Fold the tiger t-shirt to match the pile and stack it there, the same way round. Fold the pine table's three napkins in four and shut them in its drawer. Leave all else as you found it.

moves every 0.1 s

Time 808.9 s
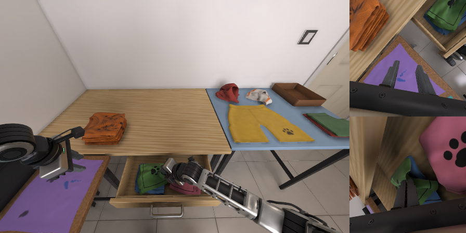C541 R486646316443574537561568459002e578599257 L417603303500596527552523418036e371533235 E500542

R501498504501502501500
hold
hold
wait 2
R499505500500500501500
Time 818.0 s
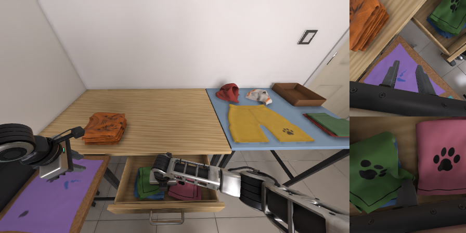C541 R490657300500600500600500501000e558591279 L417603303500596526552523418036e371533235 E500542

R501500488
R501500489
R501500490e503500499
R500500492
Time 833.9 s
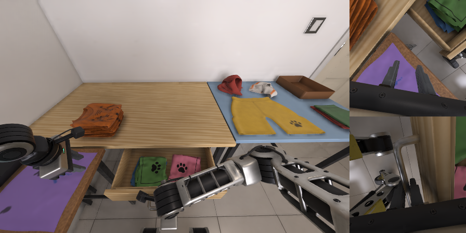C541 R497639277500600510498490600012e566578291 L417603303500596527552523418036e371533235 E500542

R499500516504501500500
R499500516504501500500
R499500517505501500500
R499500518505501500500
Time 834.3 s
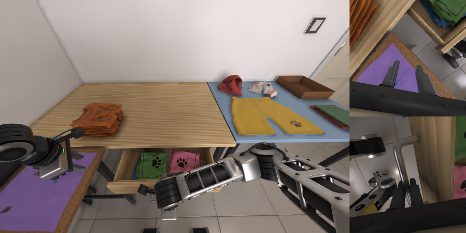C541 R497639284500599515498485599012e567577293 L417603303500596527552523418036e371533235 E500542

R499500519506501500500
R499500520506501500500
R499500521506501500500
R499500522506501500500
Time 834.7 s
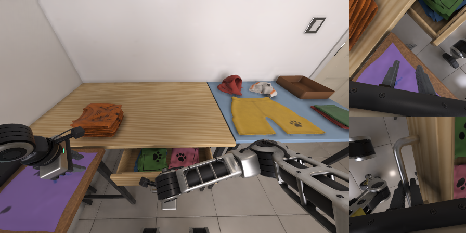C541 R497639293500597523498477597012e567575294 L417603303500596527552523418036e371533235 E500542

R499500522506501500500
R499500522506501501500
R499500522505501501500e500493505
R500499522505501500500
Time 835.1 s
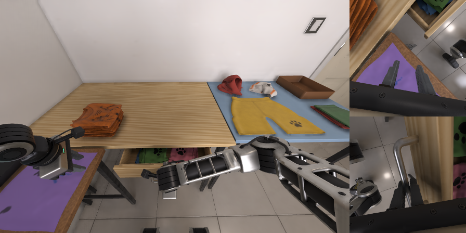C541 R497639302499596529498471596012e567573296 L417603303500596527552523418036e371533235 E500542

R500499522506501500500
R500500522506501500500
R500500521506501500500
R500500520506501500500
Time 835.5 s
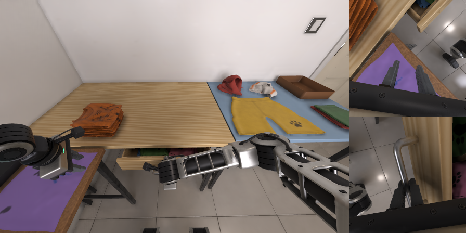C541 R497639311499593537498463593012e567571297 L417603303500596527552523418036e371533235 E500542

R500499518506501500500
R500499518505501500500
R500499517504501500500
R500500516504501500500
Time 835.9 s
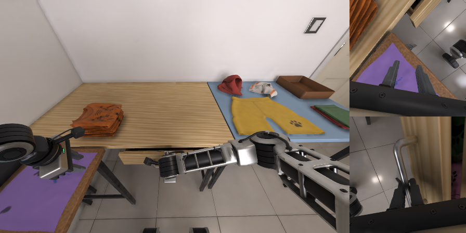C541 R496639318499591542498458591012e567570297 L417603303500596527552523418036e371533235 E500542

R500500514503501500500
R500500514503501500500
R500500512503501500500
R500500510503501500500
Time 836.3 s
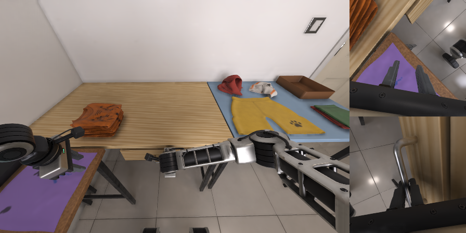C541 R496639324499589546498454589012e566569298 L417603303500596527552523418036e371533235 E500542

R500500508
R500500506
R500500504
R500500503
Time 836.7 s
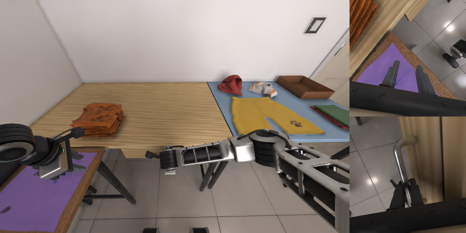C541 R496639326499589546498454589012e566569298 L417603303500596526552523418036e371533235 E500542

R500500502
R500500502
hold
hold
R500500501501501500510
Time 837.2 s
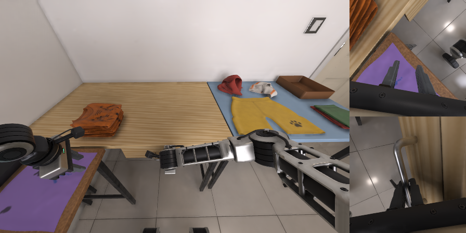C541 R496639327499589546498453589013e566569298 L417603303500596527552523418036e371533235 E500542

R500500500501501500512
hold
hold
hold
R500499499
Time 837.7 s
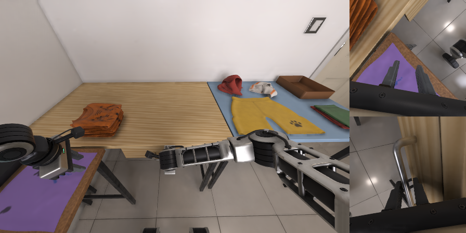C541 R496639327500588547499453588024e566569298 L417603303500596527552523418036e371533235 E500542

R500496497
R500491496
R500485493e502492504
R500480490
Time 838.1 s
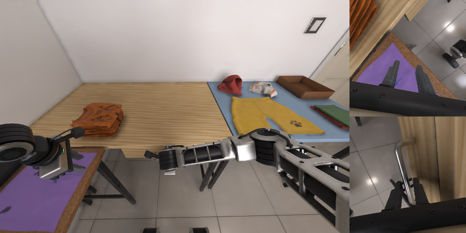C541 R496635325499588547499453588024e566568299 L417603303500596527552523418036e371533235 E500542

R500478488
R501477488499500500509 L500500500500500500507
R504478488498503501500
R508478488497506502516 L500499500500500500507
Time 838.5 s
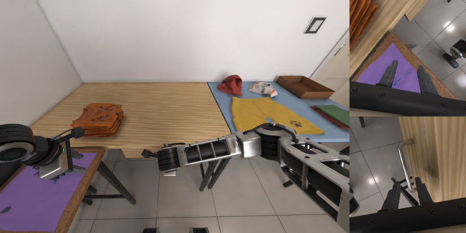C541 R497625319499589546501454589033e568565300 L417603303500596526552523418043e371533235 E500542

R512478488497506502500 L500498500
R516477488497506502509 L501497500500500500508
R520477488497507503500 L501496500
R523478488497507503509 L501495501500500500507
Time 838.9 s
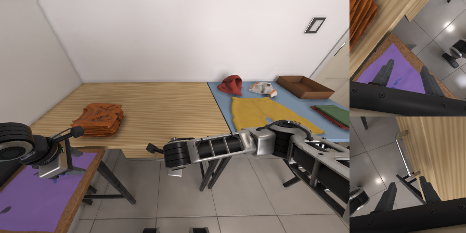C541 R504615314500591542511458590051e575562300 L417602303500596526552523418059e371533235 E500542

R524480490497506502500e523490497 L501495501
R525481492497506502509e523489496 L501494501500500500507
R525482494497507502500e525490495 L501493500
R526483494497507502508 L502493500500500500508
